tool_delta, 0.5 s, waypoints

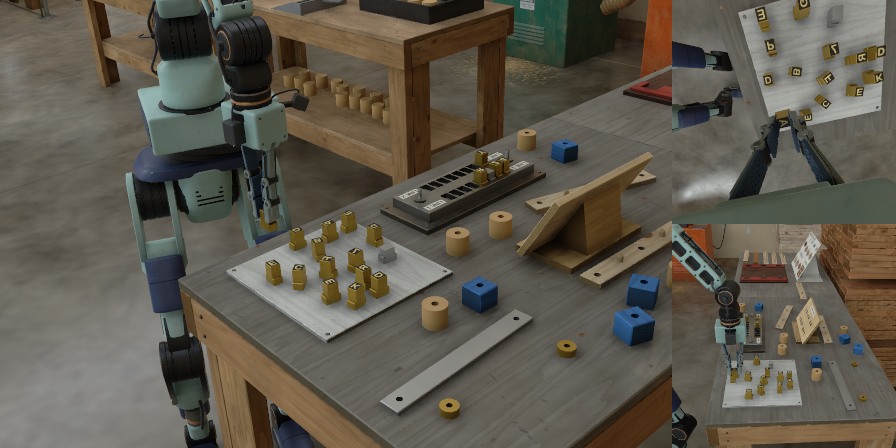R -159 591 1185, 1 100 -1, 66 -1 -75, 19. Base. Camera 704, -3 47 88, 100 7 0

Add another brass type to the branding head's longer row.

R690541496501500502492 B500500500
